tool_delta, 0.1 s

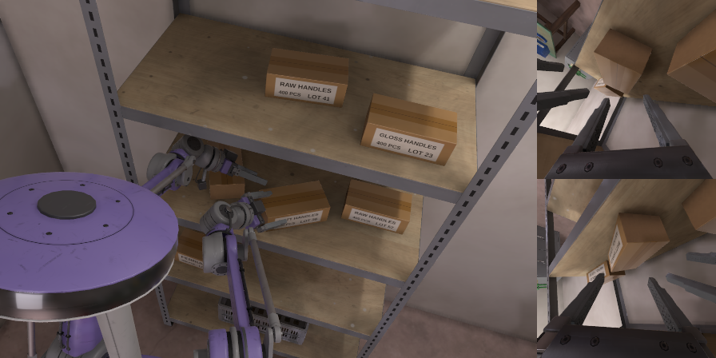R 93 1040 764, 63 53 57, -48 -32 82, 80. L 42 1043 876, 83 55 9, -40 47 79, 61. Camera 1186, 5 77 64, 100 -7 0

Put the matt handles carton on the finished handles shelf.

R511512515493495492500 L486505531502501513500
